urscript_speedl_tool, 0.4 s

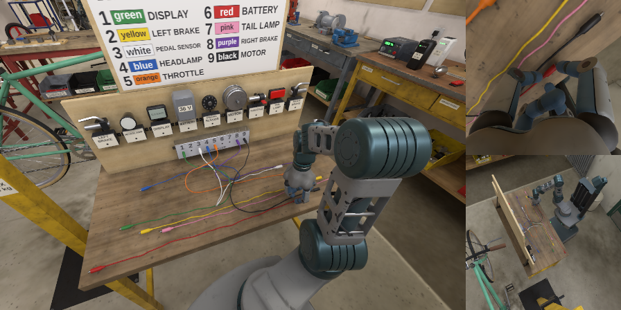R 240 638 438, 5 99 -9, 35 -11 -93, 13, tips 0 -16 158, 45 0 157, 0 16 157, 23 0 98. Base. Head -27 43. Camera 671, 0 69 73, 100 0 0

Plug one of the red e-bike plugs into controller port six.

speedl(in_tool([0.001, -0.003, 0.027, -0.02, 0.00, 0.00]), a=5)
rq_move(235)
set_thumb([0.000, 0.000, 0.000])
set_index([0.000, 0.000, 0.000])
set_middle([0.000, 0.000, 0.000])
set_ring([0.000, 0.000, 0.000])
set_base([0.000, 0.000, 0.000])
set_head([0.00, 0.00])
